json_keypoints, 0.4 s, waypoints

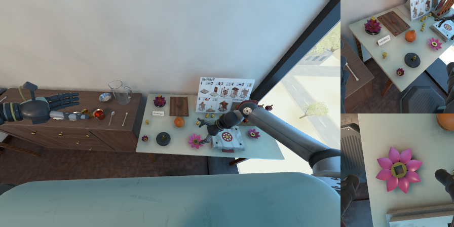R 424 -211 154, 7 44 -89, 99 -14 0, 100, tips 0 -60 145, 23 101 130, 0 57 147, -23 103 129. L 424 370 463, 50 -69 -52, -75 -65 15, 126, tips 0 76 145, 23 -74 147, 0 -74 147, -23 -74 147. Base. Camera 124 -1 838, 56 -2 -83, -3 -100 0
{"right": {"points": [415.6, -264.3, 261.6, 364.4, -202.7, 154.0, 482.8, -219.7, 154.4], "thumb": [0.0, -60.2, 145.2], "index": [23.0, 101.4, 130.3], "middle": [0.0, 57.1, 147.0], "ring": [-23.0, 102.8, 128.9]}, "left": {"points": [364.4, 452.9, 525.5, 369.7, 322.4, 473.7, 478.9, 417.2, 452.2], "thumb": [0.0, 75.8, 144.9], "index": [23.0, -74.1, 146.5], "middle": [0.0, -74.1, 146.5], "ring": [-23.0, -74.1, 146.5]}, "base": [0.0, 0.0, 0.000]}

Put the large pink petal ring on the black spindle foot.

{"right": {"points": [415.9, -246.6, 179.0, 370.2, -191.1, 65.7, 485.6, -225.2, 66.3], "thumb": [0.0, -60.5, 144.9], "index": [23.0, 102.5, 129.7], "middle": [0.0, 58.0, 147.1], "ring": [-23.0, 102.8, 129.5]}, "left": {"points": [364.6, 453.0, 525.4, 369.9, 322.5, 473.6, 479.1, 417.2, 452.2]}, "base": [0.2, 0.1, 0.000]}
